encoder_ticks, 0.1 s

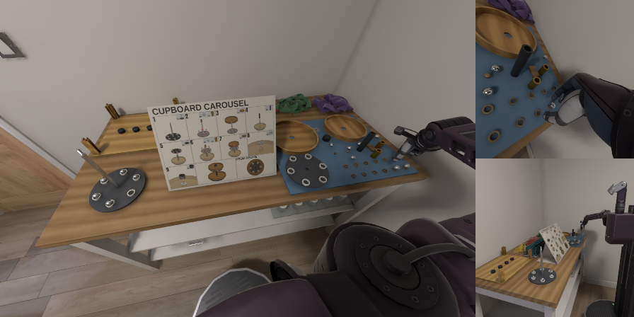R joints 78 110 -95 71 75 -47 44, 208 -736 97, 1 2 -100, 31 -95 -2, 15, tips 12 20 105, 13 59 106, 6 37 63, -8 34 55, -17 32 50. Torso joints 652. Base. Head -26 49. Camera 119 -39 530, 59 -29 -75, -45 -90 0
2940,3303,964,2857,2898,1518,2551,15,12,20,105,13,59,106,6,37,63,-8,34,55,-17,32,50,652,0,0,2048,1747,2601

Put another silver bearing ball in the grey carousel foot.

2945,3229,898,2682,2957,1559,2536,15,12,20,105,13,59,106,6,37,63,-8,34,55,-17,32,49,652,0,0,2048,1747,2601
